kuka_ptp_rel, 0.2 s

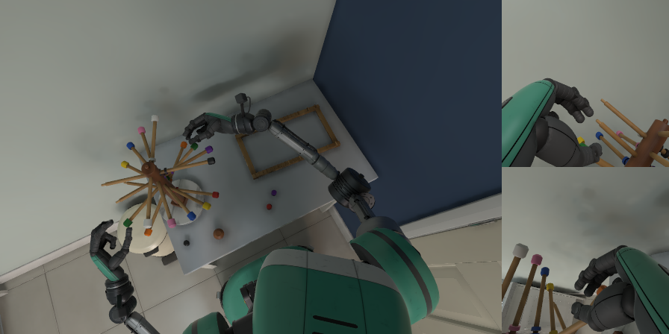R joints 54 19 -37 81 86 -48 59, 605 65 275, -21 97 -9, 93 17 -33, 14, tips 15 32 125, 24 61 126, 6 61 125, -10 41 69, -21 39 59. L joints -17 11 34 123 131 -33 -24, 434 339 281, 65 -75 14, -62 -63 -46, 36, tips 15 -22 124, 24 -72 125, 6 -72 125, -10 -40 68, -21 -39 60. Torso joints 238. Base. Camera 175 61 1079, 31 -14 -94, -43 -90 -1

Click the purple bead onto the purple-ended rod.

R: PTP_REL {A1 -0.01, A2 0.04, A3 0.13, A4 -0.08, A5 0.12, A6 -0.12, A7 -0.16}
L: PTP_REL {A1 -0.04, A2 0.00, A3 0.41, A4 -0.15, A5 0.12, A6 -0.37, A7 0.14}
